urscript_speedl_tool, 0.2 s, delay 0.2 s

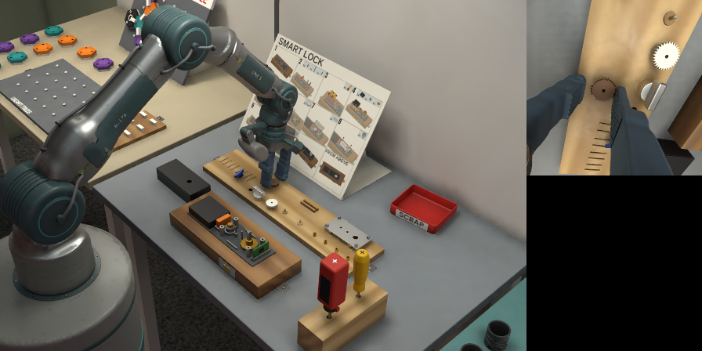R 3 1124 1451, -10 99 -8, -74 -13 -66, 38. Camera 1158, 0 61 80, 100 1 0

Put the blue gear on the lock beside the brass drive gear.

speedl(in_tool([-0.098, 0.059, -0.092, 0.24, 0.06, -0.24]), a=5)
rq_move(137)
